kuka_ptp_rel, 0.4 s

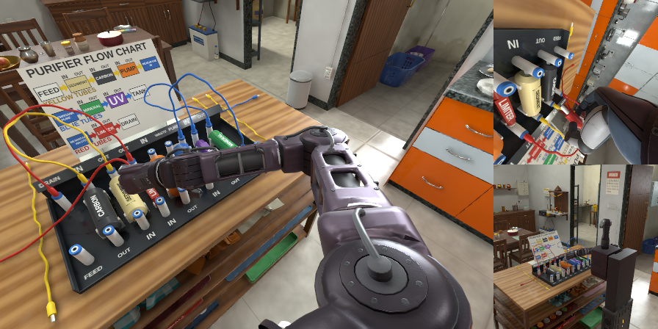R joints 63 51 -79 114 19 -33 -23, 574 -91 195, 92 -9 -38, 6 99 -10, 2, tips 15 28 90, 16 48 92, 5 38 53, -8 36 47, -18 35 42. Torso joints 748. Base. Head -41 46. Camera 112 -55 611, 53 -46 -72, -65 -76 0

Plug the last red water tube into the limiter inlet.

PTP_REL {A1 -10.02, A2 -0.20, A3 4.10, A4 -7.61, A5 -6.20, A6 10.18, A7 4.61}
GRIP(0.0)
